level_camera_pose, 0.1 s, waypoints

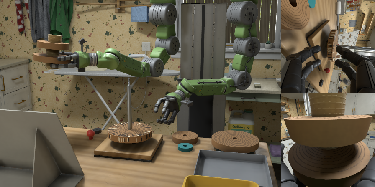R -367 194 1403, -93 -5 -37, -37 0 93, 126, tips 18 -99 131, 18 103 128, -18 33 150, -18 -31 150. L 82 440 1389, -53 30 -79, -20 -95 -23, 33, tips 19 25 146, 18 -25 147, -18 -25 146, -18 25 146. Base. Camera 1391, 0 24 97, 100 2 0
R408548601407495463463500593126t500500500i500500500m500500500r500500500 L521610597447530421480405477033t500500500i500500500m500500500r500500500 B500500500

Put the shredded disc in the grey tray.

Rm500489499r500511498 L505614590448527419486404477034
